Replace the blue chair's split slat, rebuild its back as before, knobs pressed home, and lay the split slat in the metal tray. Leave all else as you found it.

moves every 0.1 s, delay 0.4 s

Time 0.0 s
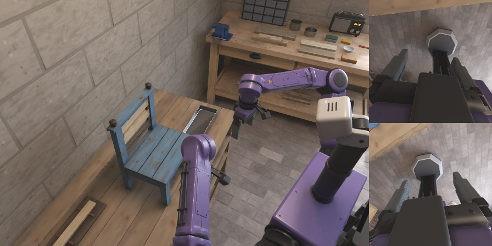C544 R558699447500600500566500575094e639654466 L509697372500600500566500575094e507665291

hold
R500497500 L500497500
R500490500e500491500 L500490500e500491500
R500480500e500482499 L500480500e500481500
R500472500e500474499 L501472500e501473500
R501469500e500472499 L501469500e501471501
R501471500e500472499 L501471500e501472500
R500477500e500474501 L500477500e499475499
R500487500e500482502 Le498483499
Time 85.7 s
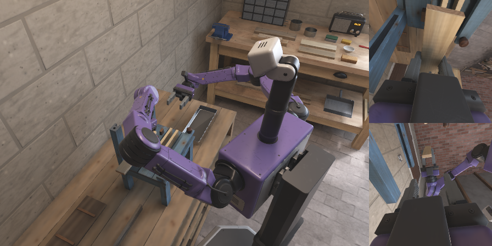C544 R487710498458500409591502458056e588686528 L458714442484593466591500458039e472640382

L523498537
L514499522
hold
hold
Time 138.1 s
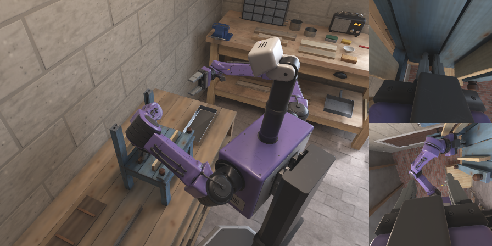C544 R507697516436500423500600500066e621689531 L452747449477584451591500458011e467658404

L493429503e514473488
L492428503e518474491
L492427503e520475494
L492427503e522477497
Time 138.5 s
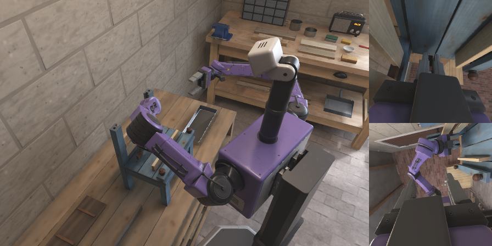C544 R507697516436500423500600500066e621689531 L451737450477584451591500458011e469653402

L491429503e522480500
L489439504e519486505
L486452506e514493509
L478471509e505503514
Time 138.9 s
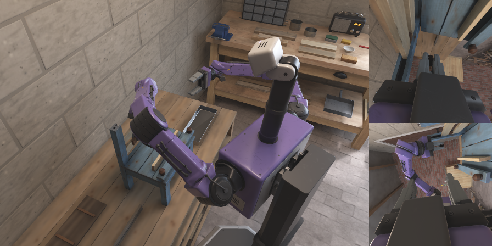C544 R507698516436500423500600500066e621689531 L448713451478584451591500458011e474644398

L472487511e498512518
L472501511
L477507509
L486507505
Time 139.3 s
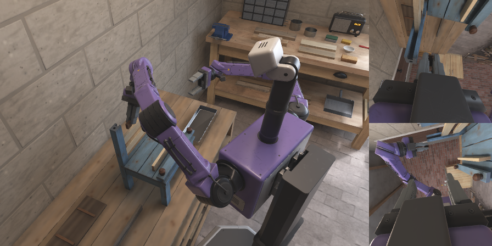C544 R507697516436500423500600500066e621689531 L444690452478584451591500458011e481639400

hold
hold
hold
hold
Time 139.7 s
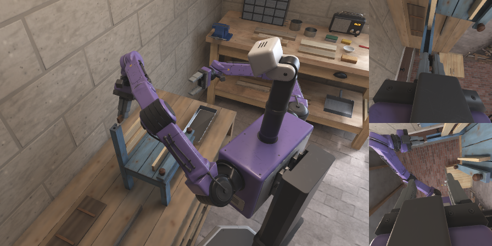C544 R507698516436500423500600500066e621689531 L435690456478584451591500458011e479644405

hold
L499503500500501500500
L499505500
L499508499
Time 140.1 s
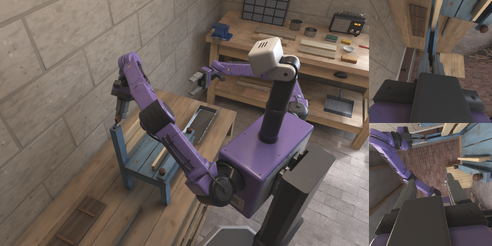C544 R507697516436500423500600500066e621689531 L435690456477584451591500458011e479644405

L500508500
L500510500
L501512500
L500519500
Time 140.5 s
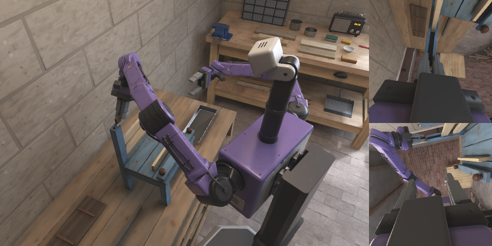C544 R507697516436500423500600500066e621689531 L434691456477584451591500458011e478644405

L499526500
L499536499
L500543499e486514498
L500541499e486515498
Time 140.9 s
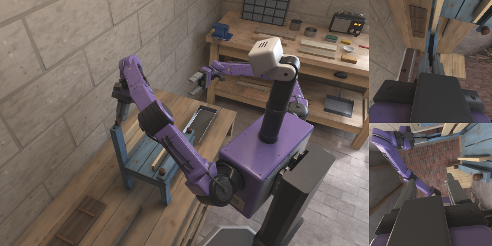C544 R507697516436500423500600500066e621689531 L435695456477584451591500458011e477645405

L499533499
L499522498
L499515497
L499508498
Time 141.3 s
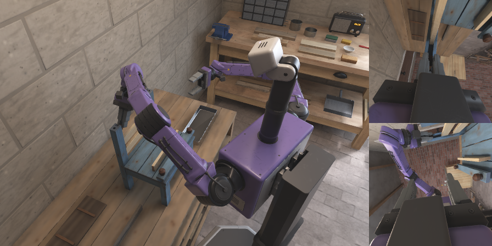C544 R507697516436500423500600500066e621689531 L434704456477584451591500458011e475647404

hold
L500501499
hold
hold
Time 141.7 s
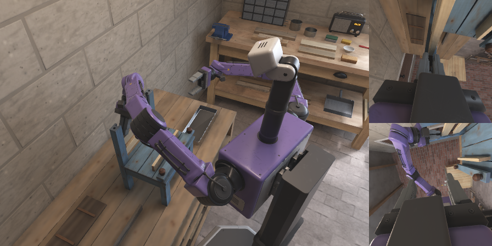C544 R507697516436500423500600500066e621689531 L434714455477584451591500458011e471651404

hold
L500501499500500500517
hold
hold
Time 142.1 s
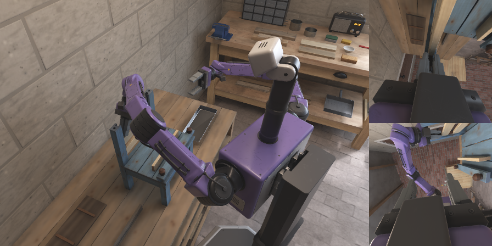C544 R507697516436500423500600500066e621689531 L434714455477584451590500457011e471651404

hold
L501495503
L503488507
L509484508
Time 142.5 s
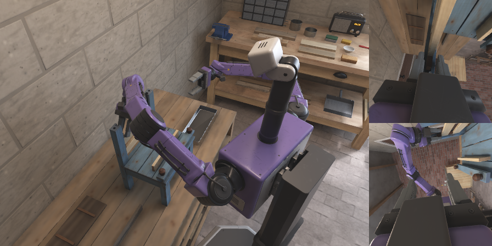C544 R507697516436500423500600500066e621689531 L434715455477584451590500457028e471651403

L517484504
L529493496501500499500
L542505487e503483481
L551519481502500499500
L555531478502500499500
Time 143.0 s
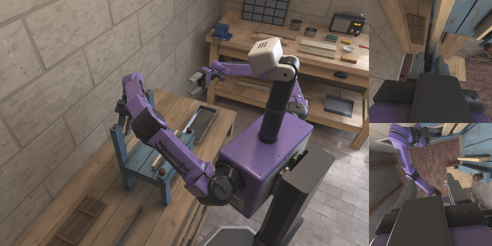C544 R507697516436500423500600500066e621689531 L435711457477584451591500457028e474649405

L555539478
L553543479502499498500e496499490
L547540482e495502494
L537533485
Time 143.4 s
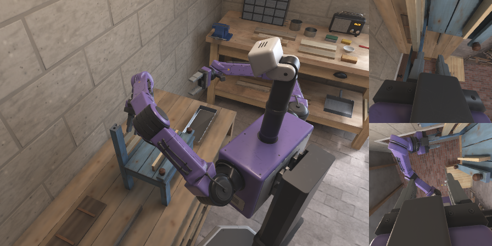C544 R507697516436500423500600500066e621689531 L447712454477585452590500457028e475645400

L525522489501500499500
L514511494
L506504498
hold
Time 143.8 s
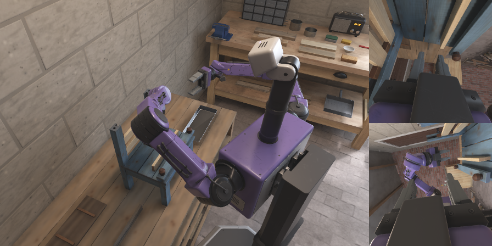C544 R507697516436500423500600500066e621689531 L466727447478586454591501458028e474644396

hold
hold
L500508500
L500516500
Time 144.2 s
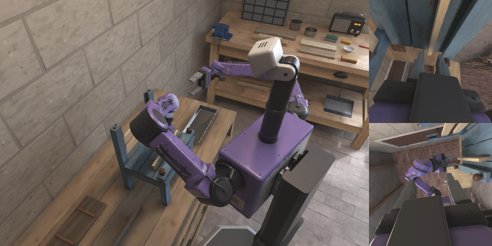C544 R507697516436500423500600500066e621689531 L471731444478586455591500458028e474644396

L500525500
L500527500
L500527500e492514508
L501523500
L500515500
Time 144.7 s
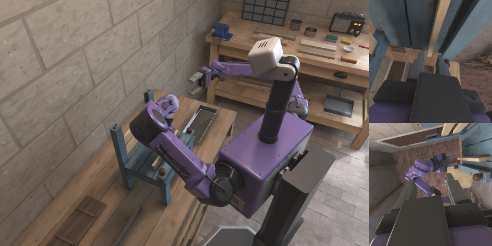C544 R507697516436500423500600500066e621689531 L471733445479586455591500458028e473645397

hold
hold
hold
L500500499500500499472
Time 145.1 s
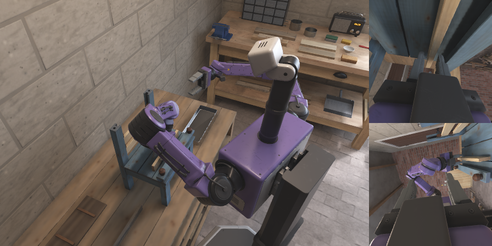C544 R507697516436500423500600500066e621689531 L471742445479586454591500458028e471650401

hold
hold
hold
L500498500
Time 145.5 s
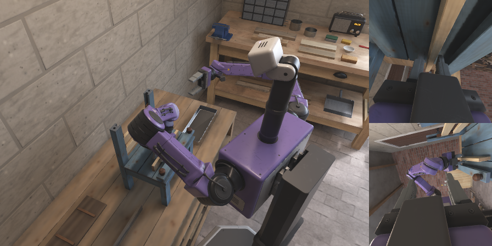C544 R507697516436500423500600500066e621689531 L471743445479586454591500458028e471650401

L499490501
L496479502
L490463505
L483450508500500501500e509483488
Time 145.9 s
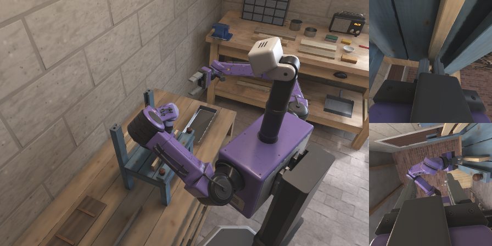C544 R507697516436500423500600500066e621689531 L471743445479586454591499458011e470650400

L478440510e511482488
L475436511e512483491
L474434511499499500500e514483494
L473434512e516485499
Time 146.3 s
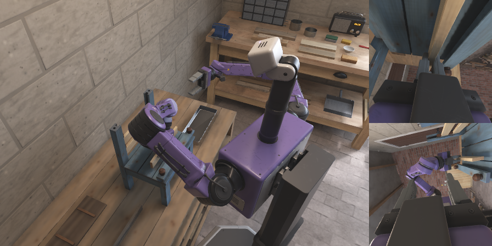C544 R507697516436500423500600500066e621689531 L468734446479587455591500458011e472646398

L474434512499500501500e517487503
L473434512499500501500e517489508
L470437513
L466442515
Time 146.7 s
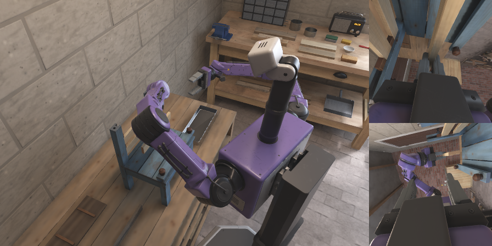C544 R507697516436500423500600500066e621689531 L461715449479586454591499458011e475641395

L461458518
L459474519499500501500
L465493516
L474504512
